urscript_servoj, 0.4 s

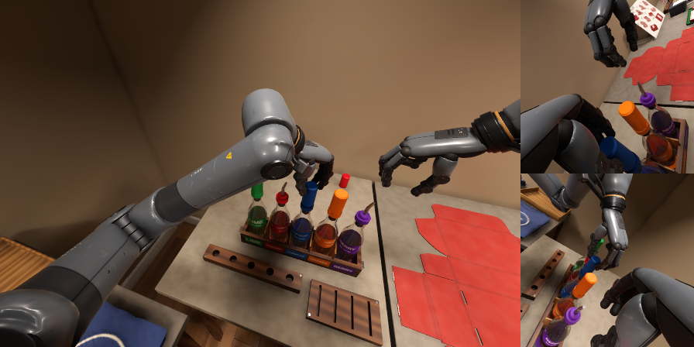R joints 87 109 -71 126 134 -57 -32, 466 -240 313, 2 5 -100, 44 90 5, 37, tips 16 20 124, 26 73 125, 6 74 125, -13 40 66. L joints 51 28 -37 125 52 -91 29, 480 -63 271, 2 -6 -100, -62 78 -6, 28, tips 17 -22 124, 25 -68 125, 6 -66 125, -14 -43 56. Torso joints 689. Base. Head 8 41. Camera 134 11 601, 75 10 -66, 13 -99 0
servoj([1.5180, 1.9043, -1.2335, 2.2066, 2.3401, -1.0019, -0.5569]) # right
rq_move(156) # right
set_thumb([0.016, 0.020, 0.124]) # right
set_index([0.026, 0.073, 0.125]) # right
set_middle([0.006, 0.074, 0.125]) # right
set_ring([-0.013, 0.040, 0.066]) # right
servoj([0.8965, 0.4874, -0.6516, 2.1812, 0.9029, -1.5868, 0.5099]) # left
rq_move(180) # left
set_thumb([0.017, -0.022, 0.124]) # left
set_index([0.025, -0.068, 0.125]) # left
set_middle([0.006, -0.066, 0.125]) # left
set_ring([-0.014, -0.043, 0.056]) # left
set_torso([0.689])
set_base([0.000, 0.000, 0.0000])
set_head([0.1311, 0.7193])

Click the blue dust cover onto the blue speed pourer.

servoj([1.5185, 1.9034, -1.2332, 2.2073, 2.3388, -1.0016, -0.5547]) # right
rq_move(155) # right
set_thumb([0.017, 0.020, 0.124]) # right
servoj([0.8918, 0.5155, -0.5899, 2.2509, 0.9564, -1.6453, 0.5274]) # left
rq_move(153) # left
set_thumb([0.017, -0.020, 0.124]) # left
set_index([0.026, -0.075, 0.124]) # left
set_middle([0.006, -0.074, 0.125]) # left
set_ring([-0.013, -0.041, 0.065]) # left
set_base([0.000, 0.000, 0.0001])
set_head([0.1334, 0.7198])
